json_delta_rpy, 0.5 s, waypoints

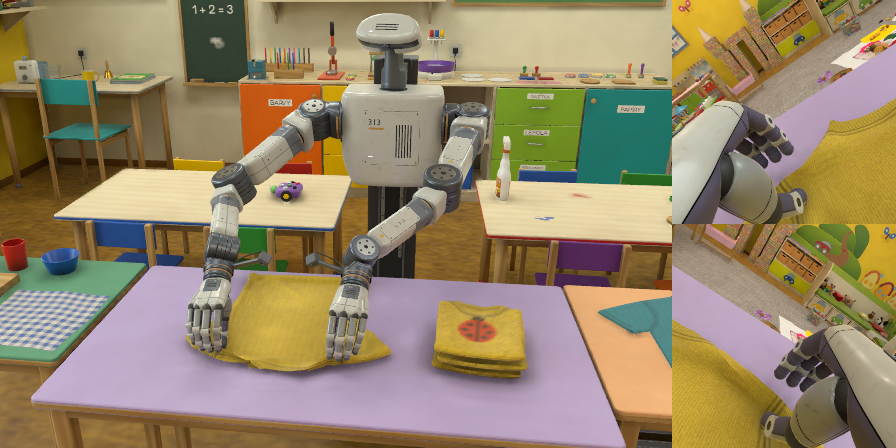R 814 -311 31, 39 10 -91, 92 0 39, 35, tips 15 22 125, 21 72 126, 4 72 125, -12 72 122, -28 74 109. L 816 -69 33, 39 -11 -92, -92 0 -39, 35, tips 15 -22 124, 21 -72 125, 4 -72 125, -13 -72 122, -27 -75 109. Camera 1933 89 752, -92 -13 -37, -13 99 -1

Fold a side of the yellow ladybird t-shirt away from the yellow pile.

{"right": {"position": {"x": -34.4, "y": -12.8, "z": 115.1}, "rotation": {"roll": -1.0, "pitch": 3.8, "yaw": 8.8}, "grip": 0.37, "thumb": {"thumb_x": 0.0, "thumb_y": 0.1, "thumb_z": 0.0}, "index": {"index_x": 0.0, "index_y": -0.1, "index_z": 0.0}, "middle": {"middle_x": 0.1, "middle_y": -0.4, "middle_z": 0.1}, "ring": {"ring_x": 0.0, "ring_y": 0.1, "ring_z": 0.0}, "little": {"little_x": -0.1, "little_y": -0.7, "little_z": 0.1}}, "left": {"position": {"x": -43.8, "y": 36.9, "z": 112.1}, "rotation": {"roll": 0.8, "pitch": 5.5, "yaw": -11.9}, "grip": 0.38, "thumb": {"thumb_x": -0.2, "thumb_y": 0.5, "thumb_z": 0.4}, "index": {"index_x": 0.0, "index_y": 0.1, "index_z": 0.0}, "middle": {"middle_x": 0.2, "middle_y": -0.6, "middle_z": 0.1}, "ring": {"ring_x": -0.4, "ring_y": -0.1, "ring_z": 0.2}, "little": {"little_x": 0.2, "little_y": 0.0, "little_z": -0.2}}}
